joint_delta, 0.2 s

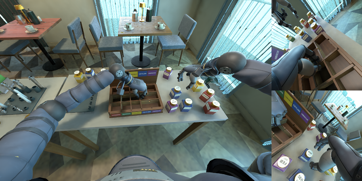R joints 65 79 -61 125 -112 64 -146, 476 -297 155, 0 0 -100, 97 26 0, 46, tips 15 17 124, 24 77 126, 6 77 125, -10 40 66, -21 39 59. L joints 58 18 -65 91 79 -68 -34, 485 -62 49, 3 -4 -100, 6 100 -4, 0, tips 15 -38 124, 22 -54 125, 6 -52 125, -10 -43 56, -22 -42 51. Torso joints 665. Base. Head -5 51. Camera 126 -7 551, 63 -5 -78, -9 -100 0

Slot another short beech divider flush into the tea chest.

R490486493491476496516490t500505500i500496499m500497500r500500499l500501500 L507508508523494495534504t500503500i500497500m500497500r500500500l500500501 B500500500 E501499
